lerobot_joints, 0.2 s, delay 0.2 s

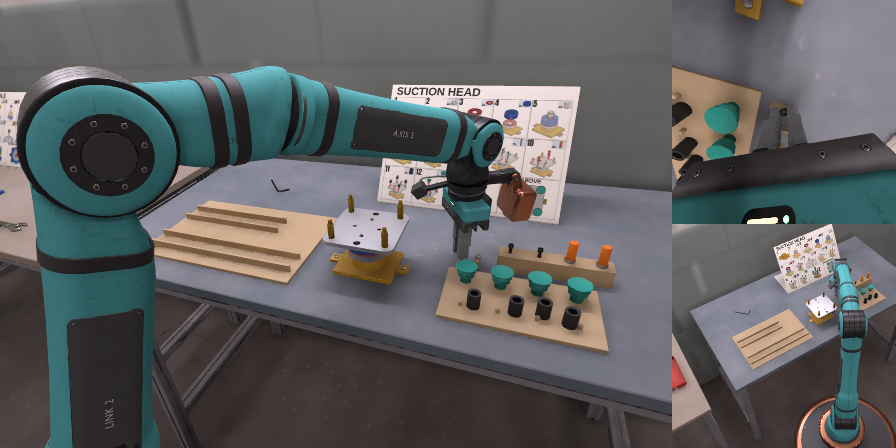R joints 20 12 97 0 71 27, 721 -239 848, 0 0 -100, 73 68 0, 10. Camera 60 -453 1315, 68 53 -51, 58 -81 -8
{"j1.pos": 19.9, "j2.pos": 11.8, "j3.pos": 97.4, "j4.pos": 0.0, "j5.pos": 70.6, "j6.pos": 27.2, "grip.pos": 9}

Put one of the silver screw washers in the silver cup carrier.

{"j1.pos": 19.7, "j2.pos": 10.7, "j3.pos": 94.8, "j4.pos": 0.0, "j5.pos": 74.2, "j6.pos": 27.5, "grip.pos": 0}
